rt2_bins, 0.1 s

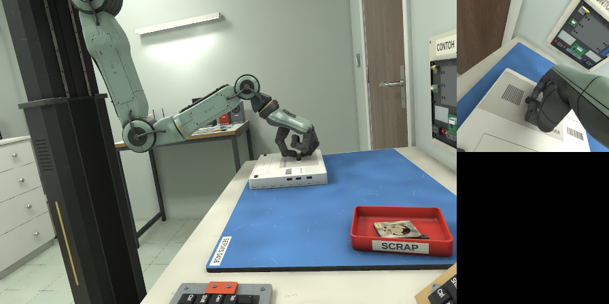R 565 148 38, -2 10 -99, 100 5 -1, 2, tips 22 39 127, 25 67 130, 8 54 76, -14 52 67. Base. Camera 723 -813 273, -36 91 -19, 93 34 -14

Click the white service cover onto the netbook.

0 128 128 127 128 128 128 255 128 128 128 128 128 128 128 128 128 128 128 128 128 128 128
